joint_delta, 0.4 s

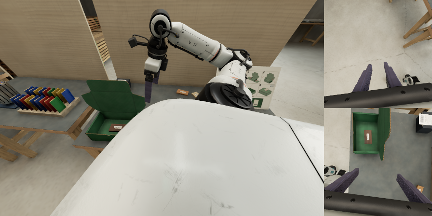R joints 108 107 -81 129 -85 104 13, 289 -467 1061, 20 -6 -98, 13 -99 8, 128. L joints 146 77 -114 126 -74 97 -128, 368 328 1135, 28 0 -96, 6 -100 1, 40. Torso joints 387. Base. Head -70 44. Camera 98 -77 1360, 24 -67 -70, -94 -34 0

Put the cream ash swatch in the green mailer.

R372560508440417481292500 L500500500501499500501500 E501500
